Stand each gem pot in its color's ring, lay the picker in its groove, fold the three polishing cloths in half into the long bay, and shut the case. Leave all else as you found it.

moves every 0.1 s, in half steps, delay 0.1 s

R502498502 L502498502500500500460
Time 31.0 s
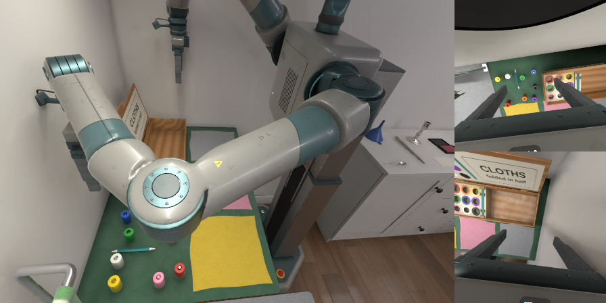C540 R457607501500600500487500599128e487483444 L428619359500600500487500599128e488568301

L513506503500500500460
L528520504500500500460
L548538506500500500460
L567554508500500500464
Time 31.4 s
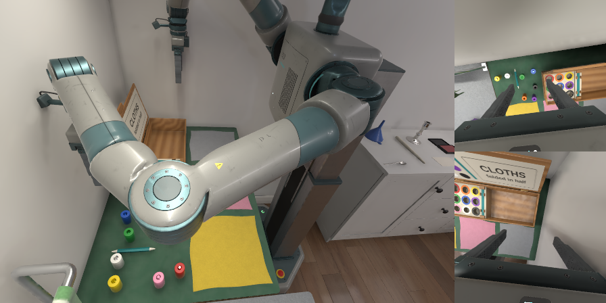C540 R457607501500600500487500599128e487483444 L430621359500600500487500599073e489568301

L582564509
L590570511
L592572511
R502500502 L592574511
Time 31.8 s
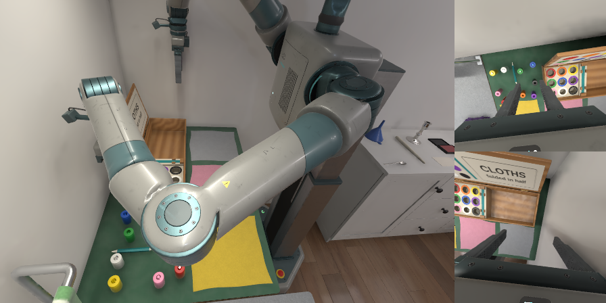C540 R457607501500600500487500599128e487483444 L441631361500600500487500599051e494575296

L592574511
L591574513
L590574511
L590574511e537542480
